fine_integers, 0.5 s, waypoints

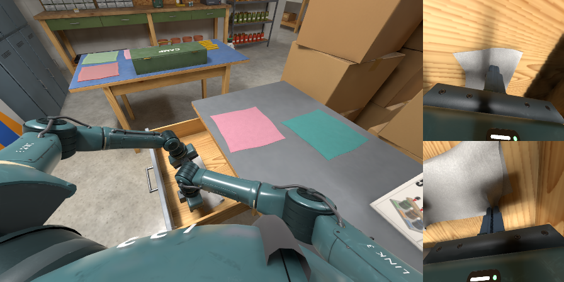R 331 171 668, 1 1 -100, -75 -66 -1, 2. L 489 242 670, 22 -26 -94, 62 -70 34, 0. Base. Head 18 46. Camera 105 25 1281, 66 22 -72, 31 -95 0
33077,17131,66792,-28514,12937,-146,239,48852,24230,67037,26267,9914,1627,0,0,0,0,3200,7990

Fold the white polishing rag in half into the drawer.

34289,16766,70319,-28553,13008,-81,3,48913,24447,66838,26306,9931,1663,27,-1,-5,-1,3200,7990
